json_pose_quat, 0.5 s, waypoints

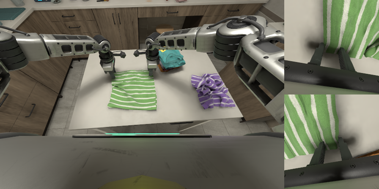R 525 -53 854, 0 0 -100, 100 6 0, 33. L 505 182 854, 0 0 -100, -100 -6 0, 36. Base. Head 0 62. Camera 104 0 1333, 47 0 -88, 0 -100 0
{"right": {"position": [0.525, -0.053, 0.854], "rotation": [0.002, 0.687, 0.726, 0.002], "gripper": 0.033}, "left": {"position": [0.505, 0.182, 0.854], "rotation": [0.001, 0.726, -0.687, 0.000], "gripper": 0.036}, "base": [0.000, 0.000, 0.000], "head": [-0.001, 1.083]}

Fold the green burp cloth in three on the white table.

{"right": {"position": [0.525, -0.053, 0.852], "rotation": [0.001, 0.688, 0.726, 0.001], "gripper": 0.026}, "left": {"position": [0.504, 0.182, 0.852], "gripper": 0.026}}
